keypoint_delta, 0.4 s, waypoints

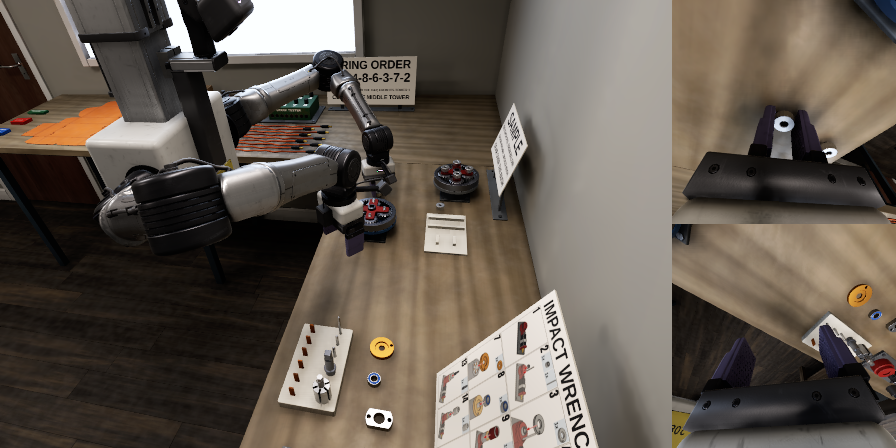R -30 546 664, 0 100 1, 54 1 -84, 79. L 80 706 1083, 0 100 0, -99 0 -12, 23. Base. Camera 727, -5 61 79, 100 8 0

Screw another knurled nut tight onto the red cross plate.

L493434464514499489487499510 B500500500
